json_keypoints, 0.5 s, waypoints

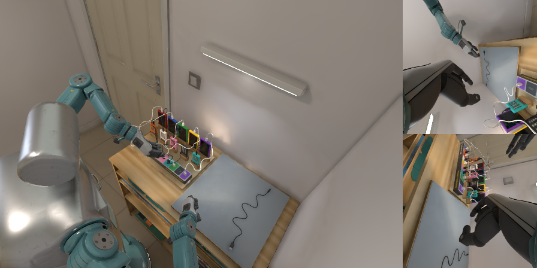R 438 -233 959, 57 -14 -81, 39 91 12, 16, tips 17 25 106, 17 69 108, 6 43 74. L 429 40 1103, 78 -12 -62, 15 99 0, 17, tips 15 -25 124, 15 -69 125, 6 -44 74. Base. Camera 131 -503 1843, 50 50 -71, 77 -63 9
{"right": {"points": [370.6, -216.4, 1057.1, 431.5, -249.2, 957.4, 445.5, -216.6, 961.6], "thumb": [16.9, 25.4, 106.2], "index": [16.9, 68.8, 108.1], "middle": [6.3, 43.4, 74.4]}, "left": {"points": [335.5, 54.0, 1177.0, 431.7, 58.0, 1103.1, 426.3, 21.5, 1103.3], "thumb": [14.8, -24.7, 124.4], "index": [15.3, -69.4, 125.2], "middle": [6.0, -43.6, 74.5]}, "base": [0.0, 0.0, 0.000]}

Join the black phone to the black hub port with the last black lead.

{"right": {"points": [395.0, -249.1, 1050.5, 435.6, -284.2, 941.7, 463.7, -265.1, 951.8], "thumb": [16.6, 25.4, 106.3], "index": [16.8, 68.8, 108.0], "middle": [6.3, 43.6, 74.0]}, "left": {"points": [342.5, 69.3, 1177.0, 438.5, 77.3, 1103.1, 434.7, 40.9, 1103.3], "thumb": [14.8, -24.8, 124.4], "index": [15.2, -68.9, 125.1], "middle": [5.9, -43.6, 74.2]}, "base": [0.2, 0.1, 0.000]}
